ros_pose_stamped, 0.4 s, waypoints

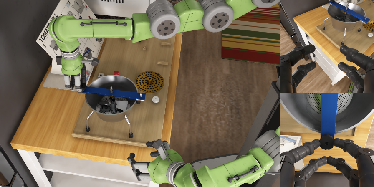R 712 -187 177, 0 0 -100, 26 96 0, 21, tips 17 -19 147, 18 18 146, -18 5 142, -18 -6 143. L 535 167 221, 38 -72 -58, -88 -47 0, 44, tips 18 30 146, 18 -30 146, -18 -30 146, -18 30 146. Base. Camera 629 595 1003, -12 -64 -76, -98 19 0
right_pose: {position: {x: 0.7117, y: -0.1875, z: 0.1765}, orientation: {x: 0.133, y: 0.991, z: -0.001, w: 0.000}}
right_gripper: {position: 0.0212}
right_thumb: {thumb_x: 0.0175, thumb_y: -0.0191, thumb_z: 0.1467}
right_index: {index_x: 0.0184, index_y: 0.0181, index_z: 0.1465}
right_middle: {middle_x: -0.0184, middle_y: 0.0047, middle_z: 0.1423}
right_ring: {ring_x: -0.0184, ring_y: -0.0060, ring_z: 0.1426}
left_pose: {position: {x: 0.5355, y: 0.1674, z: 0.2213}, orientation: {x: 0.760, y: -0.459, z: 0.395, w: 0.236}}
left_gripper: {position: 0.0444}
left_thumb: {thumb_x: 0.0184, thumb_y: 0.0303, thumb_z: 0.1462}
left_index: {index_x: 0.0184, index_y: -0.0301, index_z: 0.1465}
left_middle: {middle_x: -0.0184, middle_y: -0.0301, middle_z: 0.1465}
left_ring: {ring_x: -0.0184, ring_y: 0.0301, ring_z: 0.1465}
base: {forward: 0.0000, left: 0.0000, turn_left: 0.000}

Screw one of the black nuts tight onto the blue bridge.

right_pose: {position: {x: 0.7001, y: -0.1991, z: 0.1765}, orientation: {x: 0.550, y: 0.835, z: -0.001, w: -0.001}}
right_gripper: {position: 0.0063}
right_thumb: {thumb_x: 0.0181, thumb_y: 0.0002, thumb_z: 0.1385}
right_index: {index_x: 0.0184, index_y: -0.0079, index_z: 0.1346}
right_middle: {middle_x: -0.0184, middle_y: -0.0099, middle_z: 0.1344}
right_ring: {ring_x: -0.0184, ring_y: 0.0088, ring_z: 0.1345}
left_pose: {position: {x: 0.5352, y: 0.1675, z: 0.2214}, orientation: {x: 0.760, y: -0.459, z: 0.395, w: 0.236}}
left_gripper: {position: 0.0445}
left_thumb: {thumb_x: 0.0184, thumb_y: 0.0309, thumb_z: 0.1459}
left_index: {index_x: 0.0184, index_y: -0.0302, index_z: 0.1470}
left_middle: {middle_x: -0.0184, middle_y: -0.0302, middle_z: 0.1470}
left_ring: {ring_x: -0.0184, ring_y: 0.0302, ring_z: 0.1470}
base: {forward: -0.0002, left: 0.0000, turn_left: 0.000}
